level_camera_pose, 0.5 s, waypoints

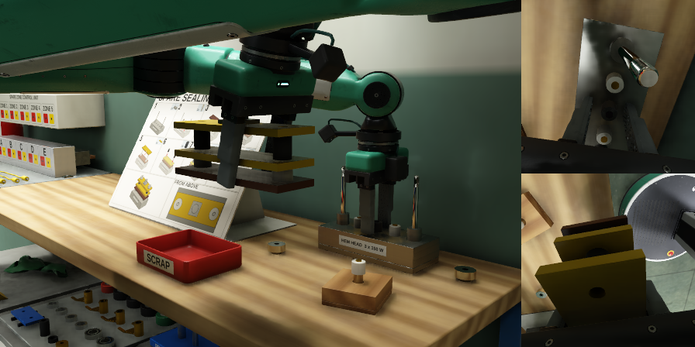R -13 96 579, -18 97 18, -72 -1 -70, 56. L 186 223 829, 1 100 1, 73 -1 69, 37. Base. Camera 278, 0 17 99, 100 1 0
R497524395482597518428499430056 L547556457501600501573499569037 B500500500

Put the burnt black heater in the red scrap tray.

R497523395482597518428499430046 L547556457501600501572499569000
